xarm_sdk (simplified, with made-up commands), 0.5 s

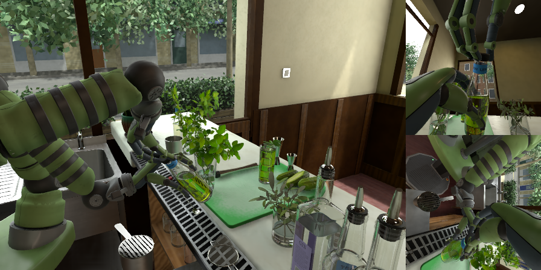R 563 176 261, 32 56 -76, -95 14 -29, 27, tips 16 23 147, 24 64 144, 6 66 144. L 593 244 158, 87 33 -36, -13 -56 -82, 58, tips 15 -7 147, 23 -81 145, 6 -78 145. Camera 869 -441 548, -30 90 -32, 95 31 -1
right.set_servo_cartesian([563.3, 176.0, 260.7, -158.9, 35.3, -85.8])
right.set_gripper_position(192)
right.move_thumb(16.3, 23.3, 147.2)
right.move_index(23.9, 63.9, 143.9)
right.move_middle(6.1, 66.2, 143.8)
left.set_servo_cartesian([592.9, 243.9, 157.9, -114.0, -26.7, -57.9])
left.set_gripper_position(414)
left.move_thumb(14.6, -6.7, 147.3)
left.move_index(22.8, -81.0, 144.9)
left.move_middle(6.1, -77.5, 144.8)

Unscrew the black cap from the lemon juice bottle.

right.set_servo_cartesian([561.3, 172.4, 266.3, -158.9, 35.3, -85.9])
right.set_gripper_position(87)
right.move_thumb(19.2, 54.2, 144.6)
right.move_index(20.3, 43.4, 135.5)
right.move_middle(6.0, 54.0, 139.0)
left.set_servo_cartesian([592.8, 243.5, 158.9, -113.9, -26.7, -58.0])
left.set_gripper_position(308)
left.move_thumb(16.9, -30.6, 148.7)
left.move_index(20.9, -58.8, 139.8)
left.move_middle(6.6, -70.3, 142.8)
